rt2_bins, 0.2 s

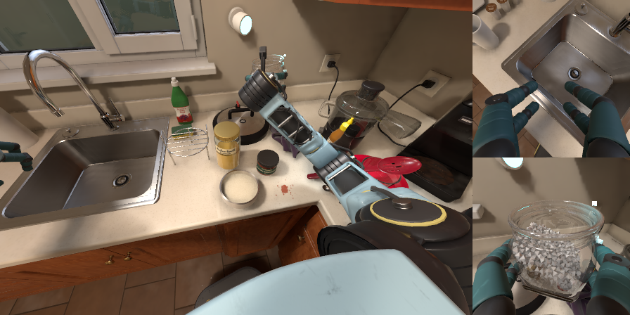R 576 -352 268, 74 -60 -32, -58 -80 16, 104, tips 18 -58 132, 19 61 131, -19 59 131, -19 -56 131. L 570 383 197, 45 23 -86, 47 -88 0, 38, tips 18 27 131, 19 -27 131, -19 -27 131, -19 27 131. Base. Head -25 49. Camera 126 -33 509, 59 -27 -76, -42 -91 0

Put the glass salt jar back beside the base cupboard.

0 136 95 120 130 128 111 53 128 128 128 128 128 128 128 128 128 128 128 128 128 128 128 128 128 128 167 128 128 128 128 128 128 128 128 128 128 128 128 128 128 128 128 128
